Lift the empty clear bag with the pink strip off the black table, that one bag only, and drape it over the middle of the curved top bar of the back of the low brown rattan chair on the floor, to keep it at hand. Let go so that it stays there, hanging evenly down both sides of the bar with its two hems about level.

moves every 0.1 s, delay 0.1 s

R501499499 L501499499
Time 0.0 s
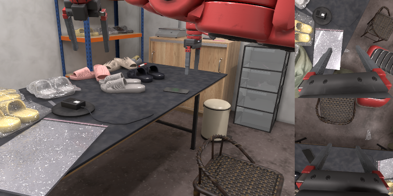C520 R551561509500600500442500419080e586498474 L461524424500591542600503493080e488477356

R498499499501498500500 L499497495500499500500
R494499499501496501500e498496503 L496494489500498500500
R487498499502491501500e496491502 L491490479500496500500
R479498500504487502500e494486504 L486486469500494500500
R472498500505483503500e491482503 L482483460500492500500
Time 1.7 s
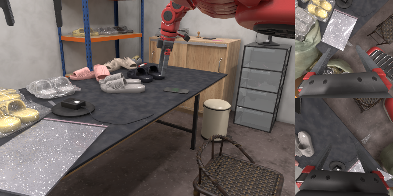C520 R516560508485598515512517402080e569489472 L443505378486591540596503527080e484467323

R461495492509477502500
R461495491509477502500
R461494491509478502500e478505489 Le498498500
R461493490510478502500e479511488
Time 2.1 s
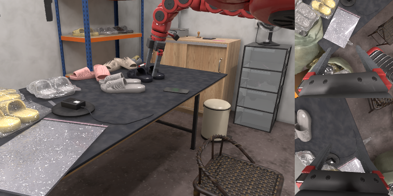C520 R503559506479596520535526410080e562488468 L442502372485591539595503531080e485465318

R462493488510478502500e479511487 Le500498500
R463493487510478502500
R463491487511478502500 L501498500
R463491486511478502500
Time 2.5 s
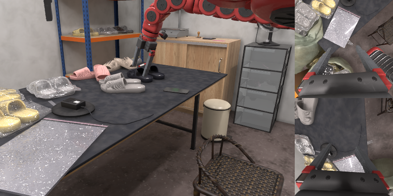C520 R491557502472593523554535424080e555491464 L442502372485591539595503531080e485465318

R463490485511478502500
R463490484511478502500e480501485 Le499499503
R464490482512478501500e480503484
R463490481512479501500e480501484
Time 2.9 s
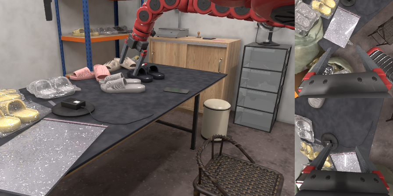C520 R479554498465590526570544444080e550489460 L442502372485591539595503531080e485464318

R464489480512479501500
R464488479512479502500e481502483 Le499499500
R465488479512479502500e482507483 Le499499500
R465488478513479502500e482506482
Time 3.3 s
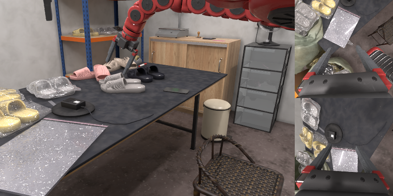C520 R467552492458586529580550467080e544489455 L441502372485591539595503531080e485464318

R466487477514479502500
R466486476514480502500
R467485475514480502500e483502481 Le499499503
R468486474514480501500e482505480
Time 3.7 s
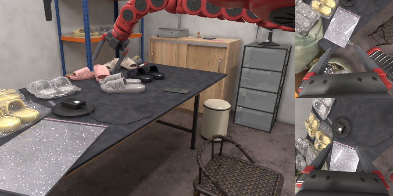C520 R456548485450581530584554494080e539490450 L441502372485591539595503531080e485464318

R467485473514480502500
R468485472514480502500
R469484471515481502500e485501480 Le499499503
R470484470515481502500e485504480
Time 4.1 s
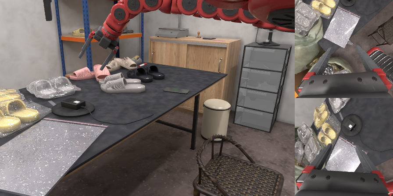C520 R445544477442576530581554520080e534490444 L441502372485591539595503531080e485465318

R470483468515481502500e485500478
R471483468516482502500e486499479
R472482467516482503500e487502478 Le498500500
R473481466516482503500e488500478 Le499499500
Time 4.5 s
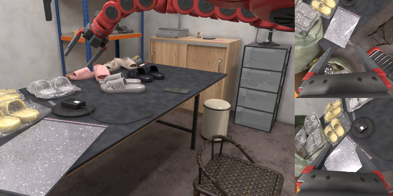C520 R435540467435570529574550545080e529490437 L441502372485591539595503531080e485465318

R474481466516482503500e488503478 Le499499500
R475481465517482503500e489501479
R475480463517482503500e487499477
R476480463517483503500e488502477
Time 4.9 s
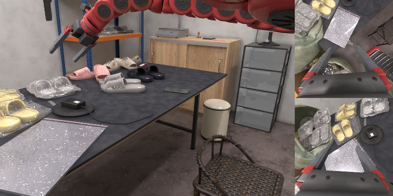C520 R426534456428564527562543566080e526490430 L441502372485591539595503531080e485465318

R477480462517484503500e489497477
R479481460518484504500e491494477
R479479459518484504500e491496477
R480476459518484505500e492496477
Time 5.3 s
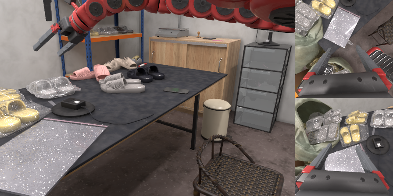C520 R419529444421557524547530583080e523490423 L441502372485591539595503531080e485465318

R481478458518484504500e491494476
R482478460518485504500e491494477
R483479461517486504500e491494477
R486483467515488503500e492492480
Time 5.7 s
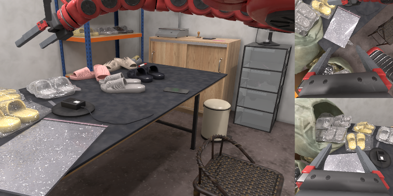C520 R411522431415548520530514594080e520488416 L441502372485591539595503531080e485465318

R490488473512490503500
R494490483508493502500
R498493490
hold
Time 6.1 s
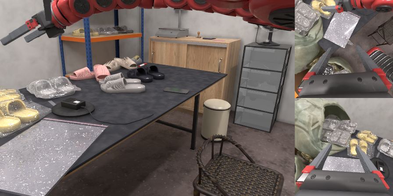C520 R407518422411543517519501598080e518486410 L441502372485591539595503531080e485464318

hold
hold
hold
hold
L502498500
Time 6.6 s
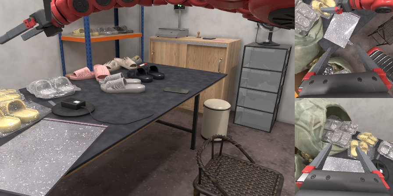C520 R406517421411543516517500598080e518484410 L441502372485591539595503531080e485464318

L503497500
hold
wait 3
R503500500 L502500501
R503504500e499507499 L502504501e501502500
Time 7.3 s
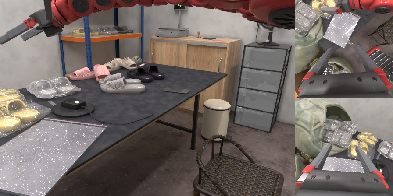C520 R407517421411543516517500598080e518484410 L442502372485591539595503531080e485464318

R503509500e499507499 L502509500e500507500
R503514500e499518499 L502514500e499513500
R503518500e499523499 L502519500e499520501
R503524500e499530500 L502524501e500526500
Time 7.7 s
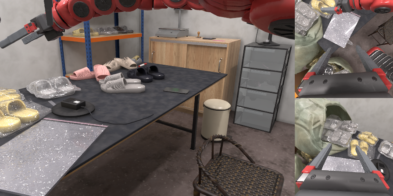C520 R407520421411543516517500598080e518486409 L442505372485591539595503531080e485466318

R503529500e499533500 L502529501e500529501
R503533500e499535500 L502533501e500533501
R503535500e499537499 L502536500e499536501
R503534500e499536499 L502535500e499536501
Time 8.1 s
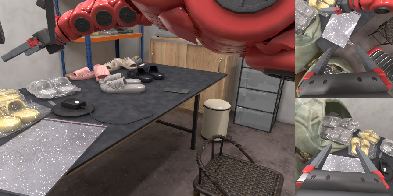C520 R407530421411543516517500598080e518496410 L442515372485591539595503531080e486475318

R502531500e499533499 L501531499e499532501
R502529500e499531499 L501529500e499530501
R503529500e499532499 L501529500e499530501
R503530500e499532499 L502530500e499531501
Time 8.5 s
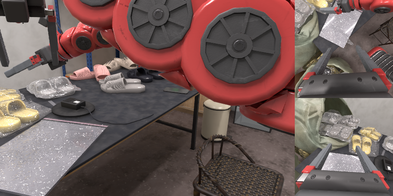C520 R406541421411543516517500598080e518507410 L442525372485591539595503531080e486486318

R503530500e499533499 L502530500e499531501
R503530500e499532499 L501530500e499531501
R503530500e499532499 L501530500e499531501
R503530500e499532499 L501531500e499532501
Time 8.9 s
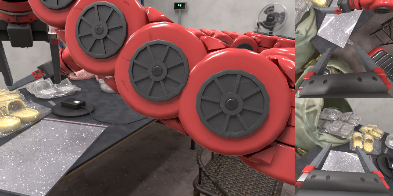C520 R407551421411543516517500598080e518517410 L442535372485591539595503531080e486496318

R502530500e499532499 L502531500e499532501
R502531500e499533499 L502531500e499532501
R502531500e499533499 L502531500e499531501
R503529500e499531500 L501529500e500529501
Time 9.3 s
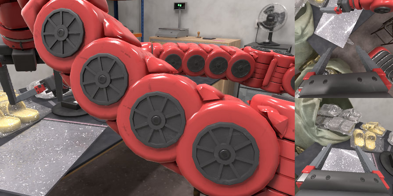C520 R407561421411543516517500598080e518527410 L442545372485591539595503531080e486506318

R503528500e500530500 L501528500e499529501
R503528500e499530500 L502528501e499530502
R503525500e499527499 L502526501e499528502
R502527500e499529499 L501527501e499528501
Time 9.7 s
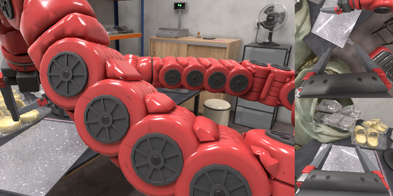C520 R407570421411543516517500598080e518536410 L442555372485591539595503531080e486515318

R502527500e499529499 L501527500e499528501
R502529500e499531499 L501529500e499530501
R502530500e499532499 L501530500e499531501
R503531500e499533500 L502531500e500532501
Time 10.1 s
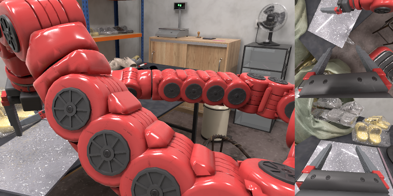C520 R407579421411543516517500598080e518545410 L442564372485591539595503531080e486524318

R503530500e500532500 L502530500e499531501
R503530500e500532500 L502530500e499532501
R502529500e499531499 L501529500e499531501
R502527500e499529499 L501527500e499529501
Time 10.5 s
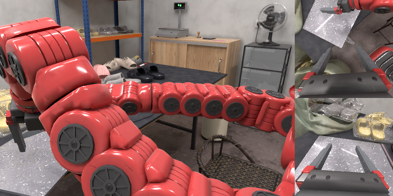C520 R407589421411543516517500598080e518555410 L442574372485591539595503531080e486534318

R502523500e499526499 L501523500e499525500
R502517500e500521500 L501518500e499520500
R502512500e499515499 L501512501e499514501
R502507500e499509499 L502507501
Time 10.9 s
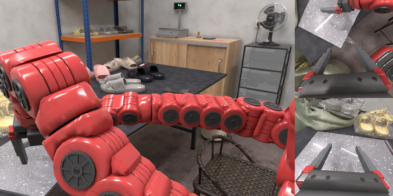C520 R407597421411543516517500598080e518563409 L442581371484591539595503531080e485543318

Re499505499
hold
hold
hold
R503505500
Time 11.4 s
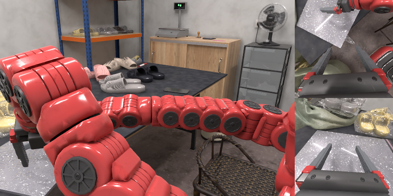C520 R407598421411543516517500598080e518565409 L442583372485591539595503531080e485545318

R503511501
R503517501500501501500
R503519502
R503519502
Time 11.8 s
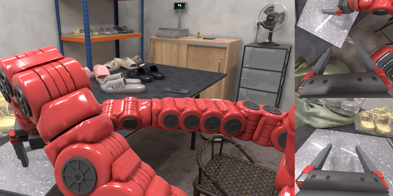C520 R407601421411543516518500598080e518568410 L442583372485591539595503531080e485545318

R503517502500501501500
R502512501e499510498
hold
hold
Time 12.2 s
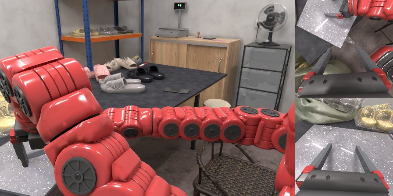C520 R407607422411542517519500598080e518575410 L442583372485591539595503531080e485545318

hold
hold
hold
R502503500
R502504500
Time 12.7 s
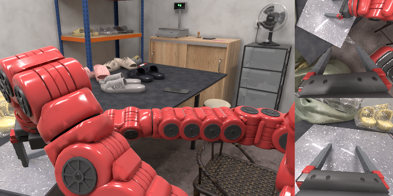C520 R407607422411541517519500598080e518575410 L442583372485591539595503531080e485545318

R502505500
hold
hold
R502505500500500499490
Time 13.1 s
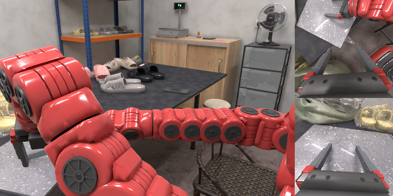C520 R407607422410541517519500598080e519576410 L442583372484591539595503531080e485545318

R502505500500500499490
R502505500500500498490
R502505501500500498490
R502505501499500498490
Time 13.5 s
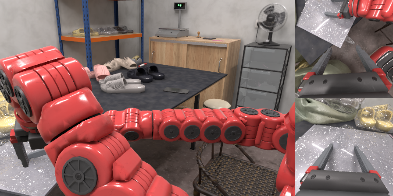C520 R407607422410541517519500598070e519576410 L442583372484591539595503531080e485545318

R502505501499500498490
R502504501500500498490
R502504500500500499490
R503504500500500499490
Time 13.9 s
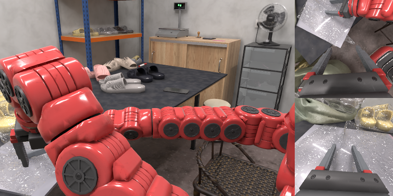C520 R407607422410541517518500598048e518575410 L442583372484591539595503531080e485545318

R503504501499501499490
R503505501500501498490
R503505501500500498490
R503505500500500498490
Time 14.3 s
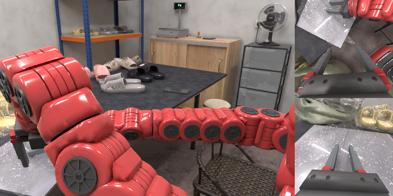C520 R407607422410541517519500598029e518576410 L442583372485591539595503531080e485545318

R503504501500500498490
R502504501499500498490
R502504501500500498490
R502504501500500499493
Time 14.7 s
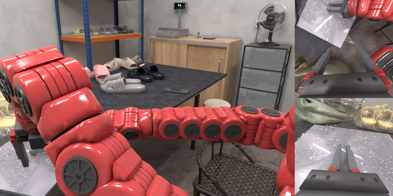C520 R407607422410541517518500598011e518575410 L442583372484591539595503531080e485545318

R503504501500501499495
hold
hold
hold
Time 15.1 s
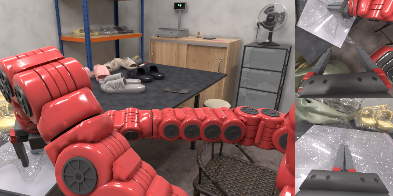C520 R407607422410541517519500598003e518576410 L442583372485591539595503531080e485545318

hold
hold
hold
hold
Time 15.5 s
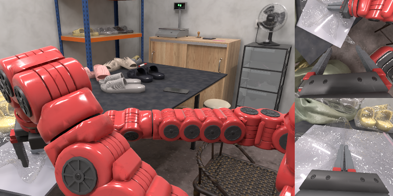C520 R407607422410541517519500598003e518576410 L442583372485591539595503531080e485545318

hold
R502504500499500498495
hold
hold
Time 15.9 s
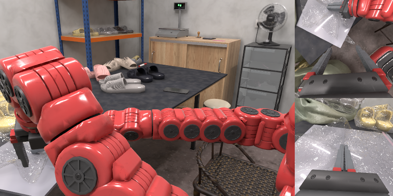C520 R407607422410541517519500598002e518576410 L442583372485591539595503531080e485545318

hold
R503504500
hold
hold
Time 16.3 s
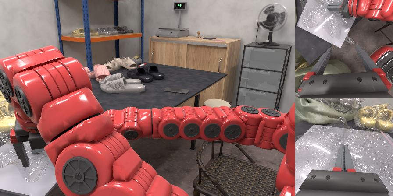C520 R407607422410541517519500598002e518575409 L442583372485591539595503531080e485545318

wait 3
R503502500 L500497500
R503498500e499494499 L500493500e499493500
R502492500 L501487501e499488500
R502484500e499482499 L501481501e499481501
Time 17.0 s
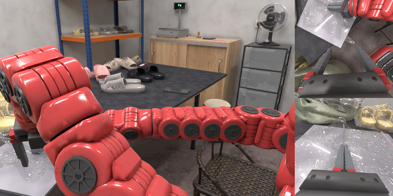C520 R407607422411541517519500598002e518575410 L442582372485591539595503531080e485544318

R502475500e499476500 L502475500e498476500
R502467500e500469500 L502469500e498472501
R503464500e500465500 L502465500e498468501
R502465500e499465500 L501466500e498467501
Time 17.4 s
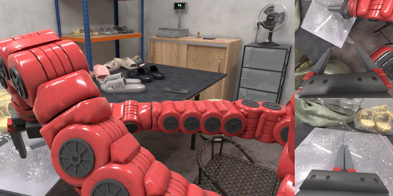C520 R407601422411542517519500598002e518568410 L442575372485591539595503531080e485538318

R502466500e499466500 L501466500e498466500
R502468500e499468500 L501468500e500468500
R502469500e499469500 L501469500e499469501
R502469500e499470500 L501469500e498470500
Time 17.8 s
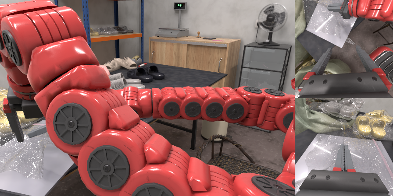C520 R407591422411542517519500598002e518558410 L442565372485591539595503531080e485527318

R502468500e499469500 L501468500e498470501
R502467500e499469500 L501468500e499469501
R502469500e499470500 L501469500e499470500
R502469500e499469500 L501469500e499469500
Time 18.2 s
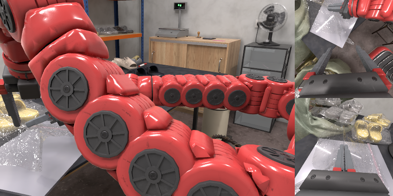C520 R407582422411542517519500598002e518548410 L442556372485591539595503531080e485518318

R502468500e499468500 L501468500e499469500
R502467500e499468500 L502468500e499469501
R503469500e499470500 L502469500e499471501
R503469500e499470500 L502470501e499471501
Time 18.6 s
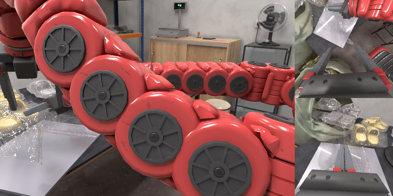C520 R407572422411542517519500598002e518539410 L442546372485591539595503531080e485508318

R502469500e499470500 L501469501e499470501
R502468500e499468500 L501468501e499469501
R502467500e499467499 L501467500e499467500
R502466500e499466500 L502466500e499467500
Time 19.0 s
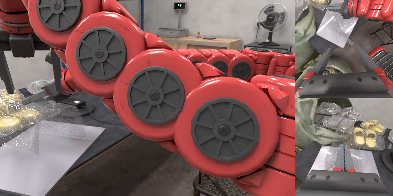C520 R407563422411542517519500598002e518530410 L442537372485591539595503531080e485499318

R502466500e499466500 L502466500e499467500
R503467500e499467500 L502467500e499469501
R503468500e499468500 L501468500e499469501
R503470501e499470500 L501470500e499470501
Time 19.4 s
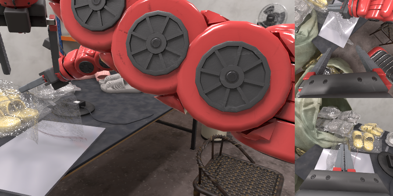C520 R407553422411542517519500598002e518519410 L442527372485591539595503531080e485489318

R502473500e499473499 L501473501e500472500
R502478500 L502478500
R502484500e499484499 L502484501e499484501
hold
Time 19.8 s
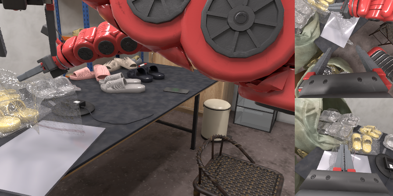C520 R407545422411542517519500598002e518511410 L442519372484591539595503531080e485481318

hold
hold
R503497500
L502498500
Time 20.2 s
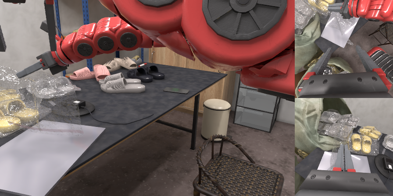C520 R407543422411542517519500598002e518509410 L442517372485591539595503531080e485479318

hold
hold
hold
hold
